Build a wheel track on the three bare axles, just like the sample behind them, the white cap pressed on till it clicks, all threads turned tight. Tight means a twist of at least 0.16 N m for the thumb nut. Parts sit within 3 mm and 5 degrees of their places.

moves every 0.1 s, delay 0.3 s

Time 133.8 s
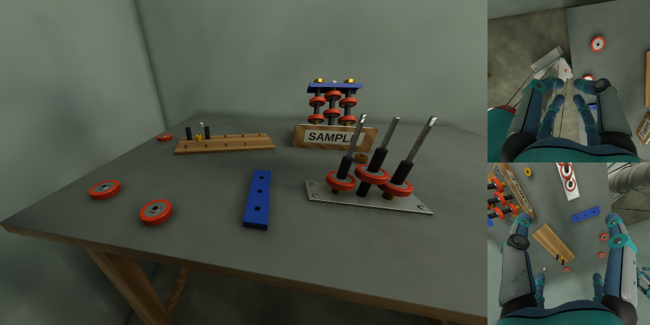C529 R520460330500600500404500474126t500427623i572500623m500572623r428500623e585421301 L437497288500600500453500588024t500519623i519500623m500481623r481500623e377443247 E485530

R477528488500514500500t500510499i489500499m500489499r511500499 L466498490i514500500
R475532487500516500500t500507499i490500499m500490499r510500499e483503505 L466498490m500491500
R473535486500517500500t500506500i489500500m500489500r511500500e480503505 L467499490
R473535485500517500500t500505500i488500500m500488500r512500500e478505506 L471499491
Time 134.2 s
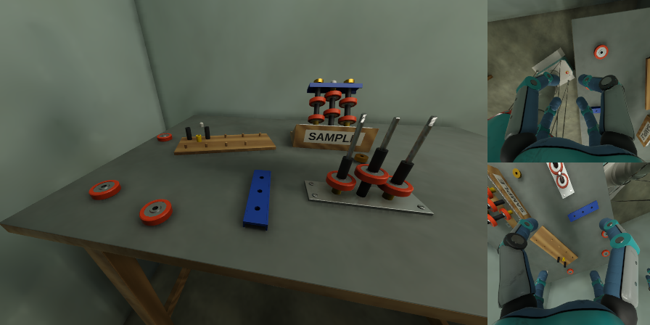C529 R514468327500600500401500487111t500438623i562500624m500562624r438500624e583422302 L428497286500600500453500588047t500531623i529500623m500470623r470500624e373444241 E485530

R473535486500517501500t500506500i488500500m500488500r512500500e477507506 L477499493
R473536486501517501500t500507500i488500500m500488500r512500500e474507505 L488499496
R473536486501517500500t500508500i489500500m500489500r511500500 L496499498
R473535486500517500500t500509500i495500500m500495500r505500500
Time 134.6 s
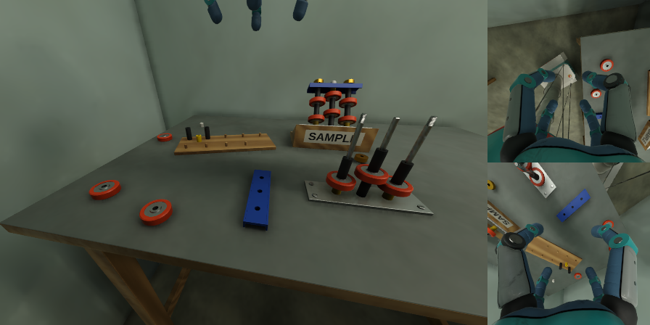C529 R503483322500600500401500512090t500446623i549500623m500549623r451500623e574424305 L414497282500600500453500588057t500535623i535500623m500465623r465500624e367445229 E485530

R473535486500518501500t500509500i495500500m500495500r505500500
R473535486500518501500t500507500i499500500m500499500r501500500
R473535486500517500500t500503500i492500499m500492499r508500499e466512499
R473535486500517500500t500503500i498500500m500498500r502500500e464513497
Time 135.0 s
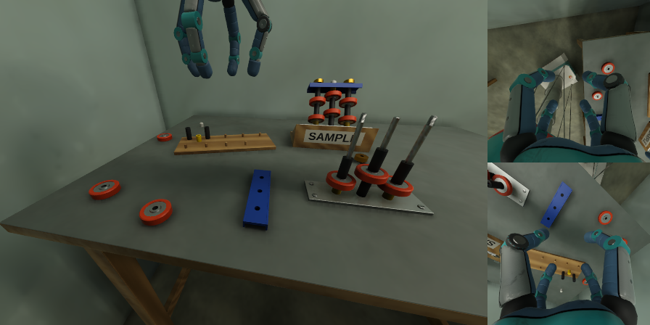C529 R491499316500600500407500536070t500456623i538500623m500538623r462500623e562427307 L412497281500600500453500588057t500535623i535500623m500464623r465500624e365445226 E485530

R473535486500517500500t500503499i496500499m500496499r504500499e465516497
R473535486500517500500t500510498i489500497m500489497r511500497e466519496
R474534486500517501500t500502500i502500500m500502500r498500500e467519494
R477530487501515501500
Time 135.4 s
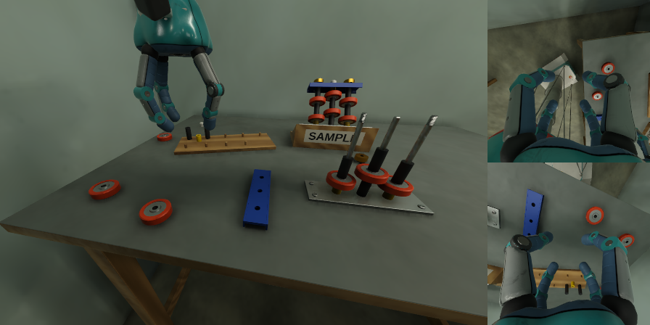C529 R481513311500600500418500557060t500461623i534500623m500534623r466500623e548433307 L412497281500600500453500588057t500535623i535500623m500464623r465500624e365445226 E485530

R480526489501513500500
R484521491500510500500
R488515493500508500500
R494507496
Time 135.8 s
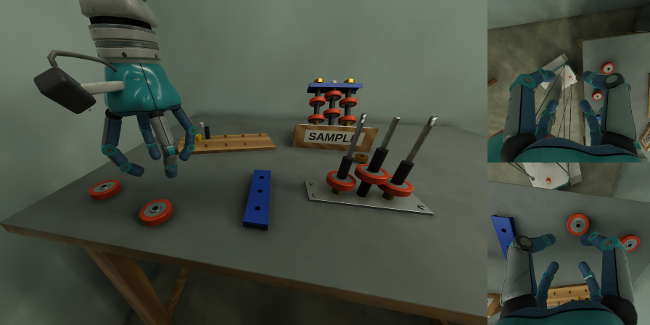C529 R469530305500600500435500576056t500465623i534500623m500534623r466500623e534441304 L412497281500600500453500588057t500535623i535500623m500464623r465500624e365445226 E485530

hold
R500499500500500501500
hold
hold
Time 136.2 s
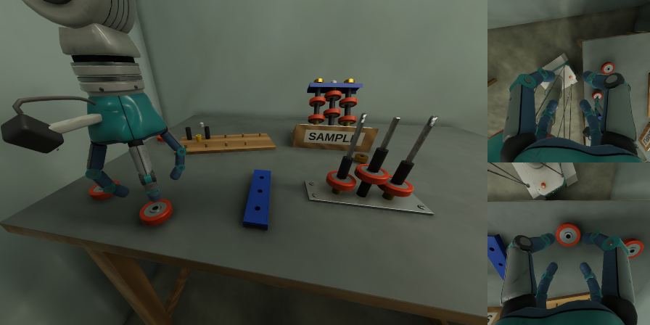C529 R464536303501600500443500582058t500464623i535500623m500535623r465500623e527446302 L412497281500600500453500588057t500535623i535500623m500464623r465500624e365445226 E485530

hold
hold
R501497498
hold
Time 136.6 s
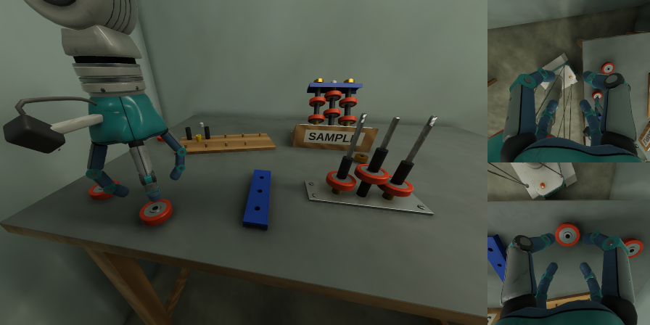C529 R464536303500600500443500582058t500464623i535500623m500535623r465500623e527447302 L412497281500600500453500588057t500535623i535500623m500464623r465500624e365445226 E485530

hold
R500498499
hold
hold
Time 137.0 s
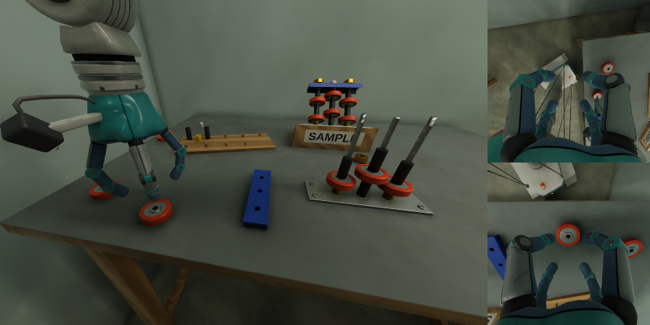C529 R464535302500600500443500582058t500464623i535500623m500535623r465500623e528446302 L412497281500600500453500588057t500535623i535500623m500464623r465500624e365445226 E485530

R500514495
R500528491t500503500i497500500m500497500r503500500
R500530493t500504500i496500500m500496500r504500500
R500523497t500504500i496500500m500496500r504500500e492514498
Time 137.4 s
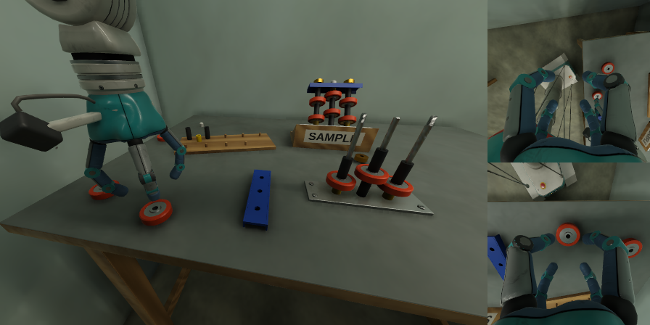C529 R464535302500600500443500582058t500464623i535500623m500535623r465500623e528446302 L412497281500600500453500588057t500535623i535500623m500464623r465500624e365445226 E485530

R500513499t500504500i496500500m500496500r504500500
Rt500504500i496500500m500496500r504500500
Rt500504500i496500500m500496500r504500500
R501496500t500504500i496500500m500496500r504500500
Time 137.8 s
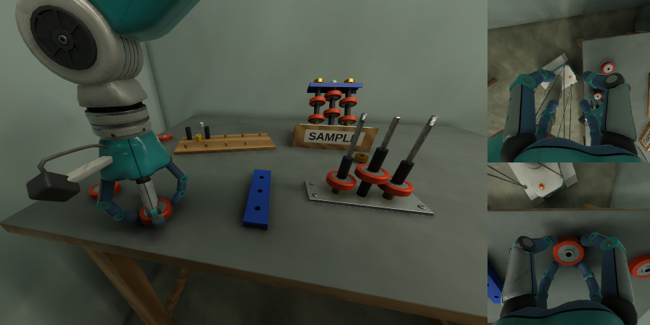C529 R464547300500600500443500582050t500468623i532500623m500532623r468500623e524453302 L412497281500600500453500588057t500535623i535500623m500464623r465500624e365445226 E485530

R504485500t500501500i499500500m500499500r501500500
R508472501t500505498i492500497m500491497r508500497
R522463503t500511496i484500494m500484494r516500494
R537459505t500514495i480500492m500480492r520500492e536461508
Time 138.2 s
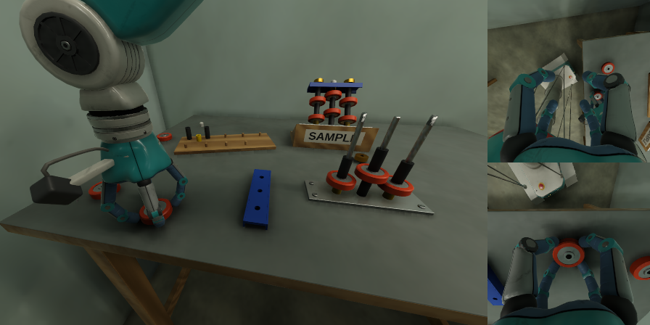C529 R464547300500600500443500582045t500471623i529500623m500530623r471500623e524453302 L412497281500600500453500588057t500535623i535500623m500464623r465500624e365445226 E485530

R549460507t500513495i482500493r519500493e546459508
R556464508i482500493e553463506
R560468508e558470504
R562470509e561475500
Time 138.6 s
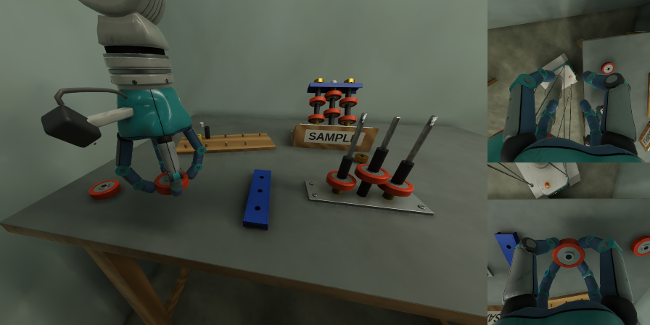C529 R476532302499600500443499582042t500473623i527500622m500528622r472500622e534441304 L412497281500600500453500588057t500535623i535500623m500464623r465500624e365445226 E485530

R562471509e563479496
R562472509e565483491
R561472509e566487486
R561472509e566492481
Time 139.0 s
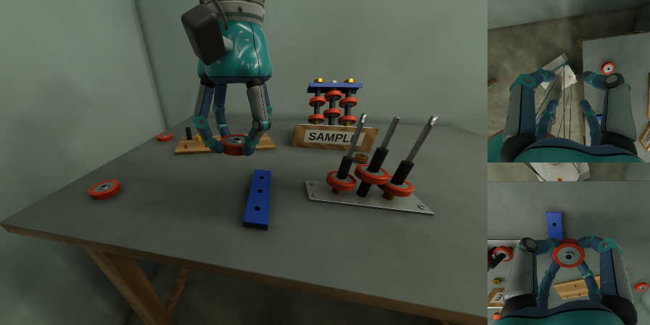C529 R498520306499600500443499582042t500473623i527500622m500528622r472500622e559427306 L412497281500600500453500588057t500535623i535500623m500464623r465500624e365445226 E485530

R559475508e563497478
R555479507e556502476
R544487506
R532495505
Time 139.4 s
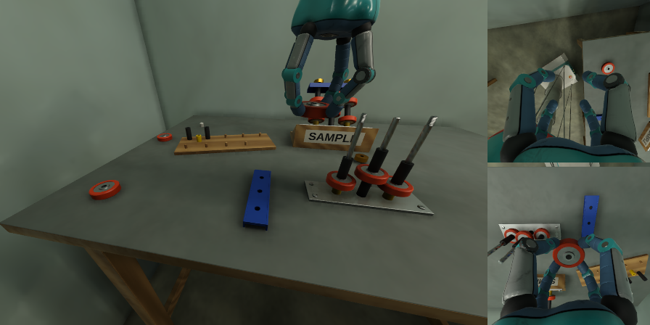C529 R527507311499600500443499582042t500473623i527500622m500528622r472500622e588421300 L412497281500600500453500588057t500535623i535500623m500464623r465500624e365445226 E485530

R518502503
R508505501
R502503500
hold
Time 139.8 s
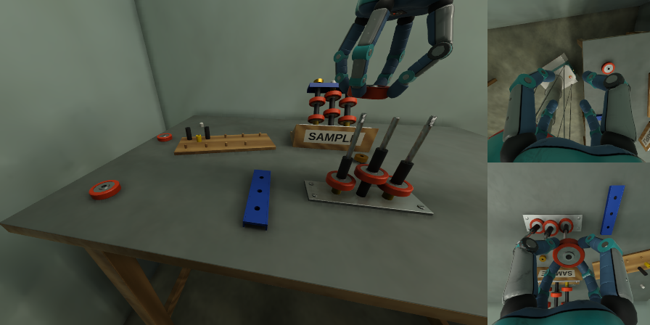C529 R545503313499600500443499582042t500473623i527500622m500528622r472500622e608423292 L412497281500600500453500588057t500535623i535500623m500464623r465500624e365445226 E485530

R500499499
hold
hold
R500500500
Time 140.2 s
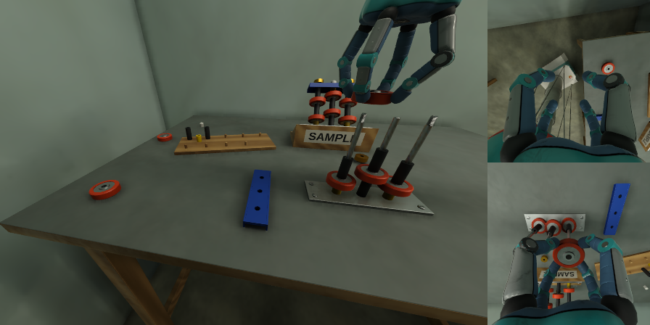C529 R546505313500600500443500582042t500473623i527500622m500528622r472500622e609424292 L412497281500600500453500588057t500535623i535500623m500464623r465500624e365445226 E485530

R500502500
R500503500
R500504500
R500504499
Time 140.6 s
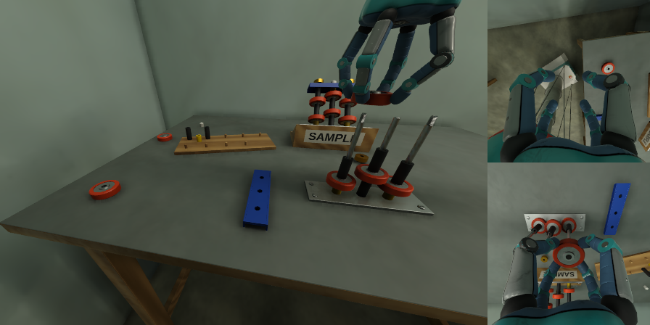C529 R546505314500600500443500582042t500473623i527500622m500528622r472500622e609424292 L412497281500600500453500588057t500535623i535500623m500464623r465500624e365445226 E485530

R501504499
R501504499
R500505499
R500505499
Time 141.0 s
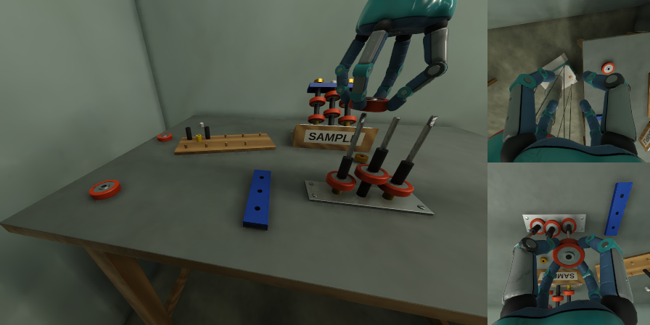C529 R546508314500600500443500582042t500473623i527500622m500528622r472500622e609425293 L412497281500600500453500588057t500535623i535500623m500464623r465500624e365445226 E485530

R500504500
hold
hold
R500499499
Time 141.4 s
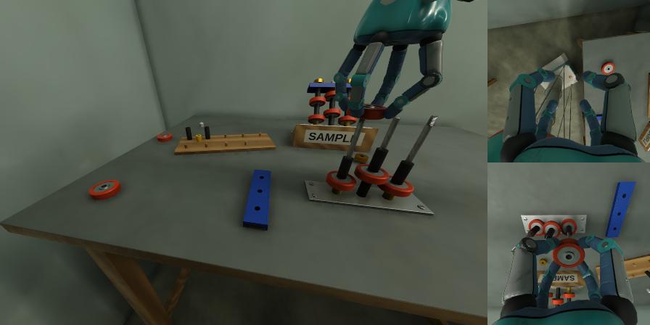C529 R546510314500600500443500582042t500473623i527500622m500528622r472500622e608426294 L412497281500600500453500588057t500535623i535500623m500464623r465500624e365445226 E485530

hold
hold
hold
R500511499 L507510509500504500500
